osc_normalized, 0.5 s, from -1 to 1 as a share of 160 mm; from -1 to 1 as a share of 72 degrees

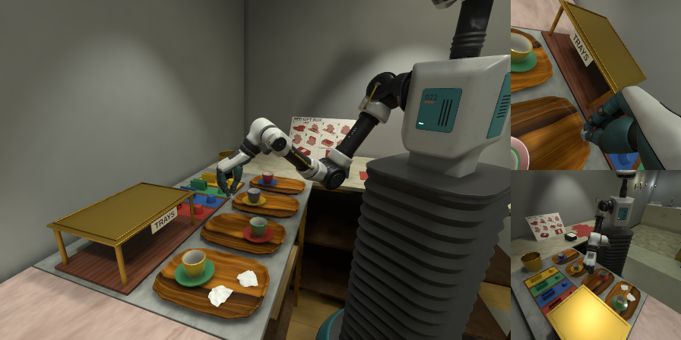R 530 -354 130, 3 -5 -100, 96 -29 5, 0, tips 16 42 125, 24 50 125, 6 47 125, -10 43 56, -22 42 51. Base. Camera 819 286 445, -49 -81 -32, -86 51 2

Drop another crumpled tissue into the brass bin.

[-0.300, -0.612, 0.214, -0.071, -0.046, -0.272, 1.00, 0.000, 0.000, 0.000, 0.000, 0.000, 0.000, 0.000, 0.000, 0.000, 0.000, 0.000, 0.000, 0.000, 0.000, 0.000, 0.000, 0.000, 0.000]
